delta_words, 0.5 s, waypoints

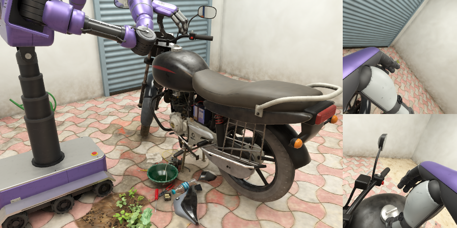R 16 232 1893, 26 94 23, 95 -21 -23, 110, tips 27 14 218, 37 151 219, 7 151 219, -22 150 213, -48 153 191. L -330 -28 2229, 94 33 -3, 2 -16 -99, 168, tips 26 18 216, 37 -182 218, 7 -183 219, -22 -184 213, -49 -181 180. Camera 1285, 0 41 91, 100 1 0

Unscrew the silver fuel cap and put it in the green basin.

R right 9 down 15 near 12 tipnear 2 cw 3 tipleft 4 close 12t500508500i500494500m500495500r500495500l499496500 L right 0 tipaway 0
